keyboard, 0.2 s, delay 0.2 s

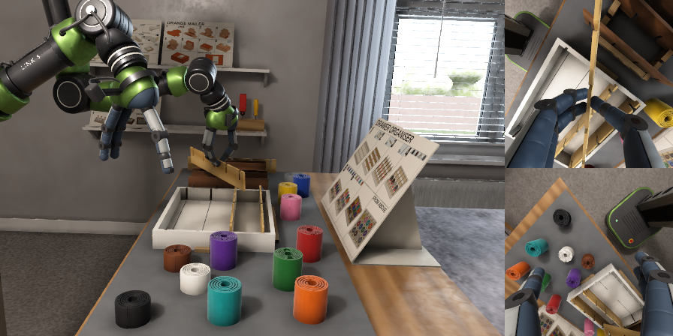R -193 172 738, 0 100 0, -82 0 57, 126, tips 0 -75 146, 12 74 147, -12 74 147. L -83 271 1170, -7 100 2, 85 5 52, 0, tips 0 9 144, 12 -8 146, -12 -7 146. Base. Camera 415, 1 24 97, 100 -4 0

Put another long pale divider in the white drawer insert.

L> a5 f2 s34 e7 j1
